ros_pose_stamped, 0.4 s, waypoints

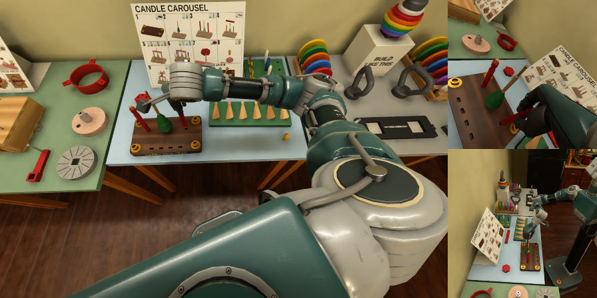R 503 -32 972, 2 1 -100, 98 18 2, 11, tips 15 33 124, 21 57 125, 4 60 125, -13 54 122, -27 55 109. Base. Camera 109 -27 1448, 38 -16 -91, -40 -92 0
pose: {position: {x: 0.5026, y: -0.0316, z: 0.9717}, orientation: {x: 0.641, y: 0.767, z: 0.009, w: 0.003}}
gripper: {position: 0.0106}
thumb: {thumb_x: 0.0153, thumb_y: 0.0332, thumb_z: 0.1242}
index: {index_x: 0.0206, index_y: 0.0574, index_z: 0.1250}
middle: {middle_x: 0.0041, middle_y: 0.0602, middle_z: 0.1251}
ring: {ring_x: -0.0126, ring_y: 0.0535, ring_z: 0.1220}
little: {little_x: -0.0272, little_y: 0.0550, little_z: 0.1087}
base: {forward: 0.0000, left: 0.0000, turn_left: 0.000}

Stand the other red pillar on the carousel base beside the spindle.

pose: {position: {x: 0.5019, y: -0.0299, z: 0.9589}, orientation: {x: 0.641, y: 0.767, z: 0.008, w: 0.003}}
gripper: {position: 0.0000}
thumb: {thumb_x: 0.0154, thumb_y: 0.0377, thumb_z: 0.1231}
index: {index_x: 0.0204, index_y: 0.0553, index_z: 0.1242}
middle: {middle_x: 0.0042, middle_y: 0.0581, middle_z: 0.1242}
little: {little_x: -0.0271, little_y: 0.0550, little_z: 0.1087}
